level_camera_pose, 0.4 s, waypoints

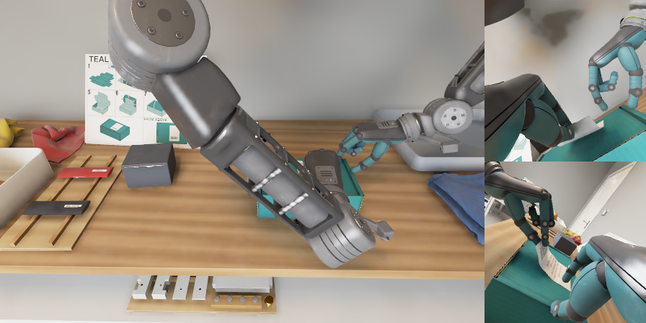R 248 375 547, -45 89 5, -88 -45 12, 19, tips 15 22 124, 15 70 125, 6 44 74, -10 40 66. L 161 357 489, 3 64 77, -3 77 -64, 0, tips 15 -40 124, 17 -51 126, 7 -45 64, -10 -43 57. Base. Camera 471, -1 55 83, 100 1 0
R562594387455589505412455512019t500500500i500500500m500500500r500500500 L540589372503564577497577436000t500500500i500500500m500500500r500500500 B500500500

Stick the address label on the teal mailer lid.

R559592391477597503404477513007t500510498i500491499m500500497r500500497 L540592371502564577497577436000t502492497i501508498
